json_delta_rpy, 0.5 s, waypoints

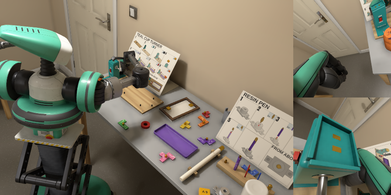R 682 -217 31, 2 0 -100, 90 44 2, 0, tips 10 52 116, 17 54 124, 7 45 63, -10 43 56, -22 42 51. L 463 151 183, 1 0 -100, -98 21 -1, 0, tips 13 -42 122, 21 -50 125, 4 -50 125, -13 -51 122, -27 -53 109. Base. Camera -924 -569 1068, 79 8 -61, 15 -99 6

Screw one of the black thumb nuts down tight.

{"right": {"position": {"x": 0.2, "y": -0.7, "z": 13.1}, "rotation": {"roll": 0.0, "pitch": 0.0, "yaw": 0.1}, "grip": 0.28, "thumb": {"thumb_x": 5.2, "thumb_y": -34.9, "thumb_z": 8.3}, "index": {"index_x": -1.8, "index_y": 20.5, "index_z": 1.7}, "middle": {"middle_x": 0.1, "middle_y": -1.0, "middle_z": 8.2}, "ring": {"ring_x": 0.1, "ring_y": -2.1, "ring_z": 8.2}, "little": {"little_x": 1.1, "little_y": -3.2, "little_z": 8.7}}, "left": {"position": {"x": -2.0, "y": 1.1, "z": 0.8}, "rotation": {"roll": -0.1, "pitch": -0.1, "yaw": 0.0}, "thumb": {"thumb_x": 0.5, "thumb_y": 0.0, "thumb_z": -0.4}, "index": {"index_x": 0.0, "index_y": 1.4, "index_z": -0.8}, "middle": {"middle_x": 0.2, "middle_y": 1.5, "middle_z": -0.8}, "little": {"little_x": 0.1, "little_y": 0.0, "little_z": 0.0}}, "base": {"forward": -0.4, "left": 0.3, "turn_left": 0.0}}
